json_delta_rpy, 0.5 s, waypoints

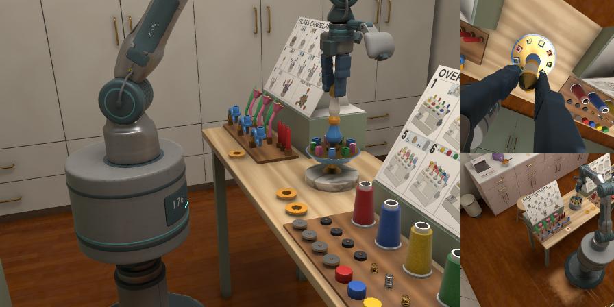R 589 132 1021, -1 1 -100, 72 -69 -1, 29. Base. Camera 738 -1107 1330, -32 88 -36, 94 33 -5

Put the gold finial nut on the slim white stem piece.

{"arm": {"position": {"x": -3.5, "y": -3.4, "z": -0.3}, "rotation": {"roll": -0.6, "pitch": 0.3, "yaw": -19.6}, "grip": 0.23}}
